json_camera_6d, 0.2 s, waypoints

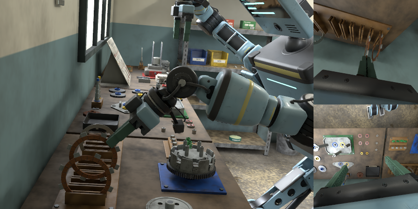R 94 -264 1419, -8 97 24, 27 25 -93, 110. L -101 83 830, -75 64 14, 5 27 -96, 2. Base. Camera 434, 8 -97 -24
{"right": {"position": [0.094, -0.264, 1.419], "rotation": [0.959, 0.014, 0.282, 0.270, 0.250, -0.930], "gripper": 0.110}, "left": {"position": [-0.101, 0.083, 0.830], "rotation": [0.654, 0.718, 0.239, 0.051, 0.274, -0.960], "gripper": 0.002}, "base": [0.000, 0.000, 0.000]}

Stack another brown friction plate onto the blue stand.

{"right": {"position": [0.095, -0.264, 1.418], "rotation": [0.959, 0.014, 0.282, 0.270, 0.251, -0.930], "gripper": 0.110}, "left": {"position": [-0.065, 0.064, 0.824], "rotation": [0.680, 0.664, 0.311, 0.016, 0.411, -0.912], "gripper": 0.000}, "base": [0.000, 0.000, 0.000]}
